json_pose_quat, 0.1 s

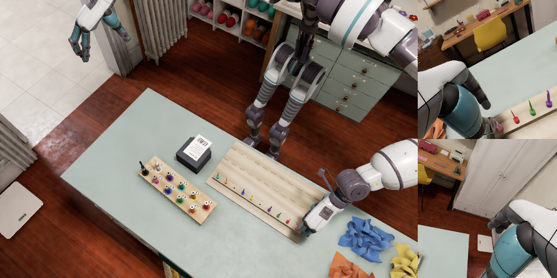R 750 -292 586, -1 0 -100, 98 -20 -1, 119, tips 21 -13 152, 30 130 154, 6 130 155. L 579 499 114, 8 -11 -99, -98 -16 -6, 8, tips 22 -38 153, 23 -78 155, 8 -54 93. Base. Camera 1027 415 1242, -35 -33 -87, -70 72 1
{"right": {"position": [0.750, -0.292, 0.586], "rotation": [0.003, -0.775, -0.632, 0.001], "gripper": 0.119, "thumb": [0.021, -0.013, 0.152], "index": [0.030, 0.130, 0.154], "middle": [0.006, 0.130, 0.155]}, "left": {"position": [0.579, 0.499, 0.114], "rotation": [0.015, 0.759, -0.647, 0.068], "gripper": 0.008, "thumb": [0.022, -0.038, 0.153], "index": [0.023, -0.078, 0.155], "middle": [0.008, -0.054, 0.093]}, "base": [0.000, 0.000, 0.000]}

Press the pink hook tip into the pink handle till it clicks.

{"right": {"position": [0.750, -0.291, 0.586]}, "left": {"position": [0.579, 0.500, 0.111], "rotation": [0.015, 0.760, -0.647, 0.067], "thumb": [0.021, -0.038, 0.153], "index": [0.024, -0.077, 0.154]}}
